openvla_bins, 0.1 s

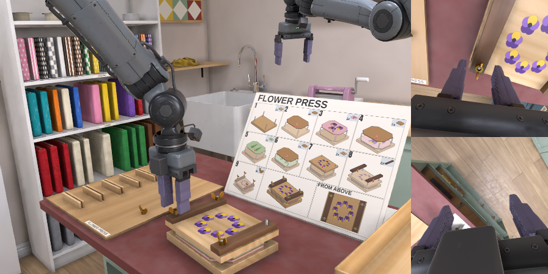R 294 -262 1267, 3 91 41, 97 -13 21, 94. L -65 141 798, 4 96 26, 72 15 -68, 42. Base. Camera 1286, -4 -97 -26

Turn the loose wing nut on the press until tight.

128 128 128 128 128 128 255 128 128 128 126 88 116 114 128 128 128
